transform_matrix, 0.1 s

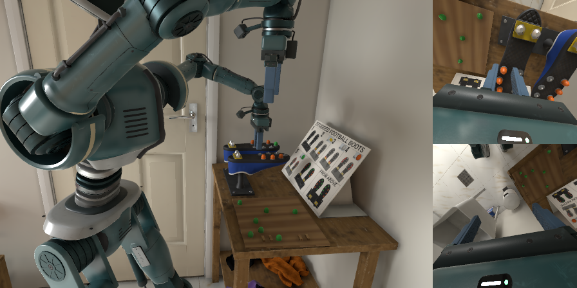R 413 52 487, 0 0 -100, 0 100 0, 110. L 334 494 212, 0 1 -100, -39 92 0, 28. Base. Camera 475 -613 583, -26 91 -32, 96 28 2
right matrix: -1.000 0.000 -0.001 0.413 0.000 1.000 -0.001 0.052 0.001 -0.001 -1.000 0.487; gripper: 0.110
left matrix: -0.922 -0.388 0.004 0.334 -0.388 0.922 0.007 0.494 -0.006 0.004 -1.000 0.212; gripper: 0.028
base: 0.000 0.000 0.000

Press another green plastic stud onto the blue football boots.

right matrix: -1.000 0.000 0.000 0.413 0.000 1.000 0.000 0.052 0.000 0.000 -1.000 0.487
left matrix: -0.921 -0.388 0.006 0.319 -0.388 0.921 -0.002 0.441 -0.005 -0.004 -1.000 0.202
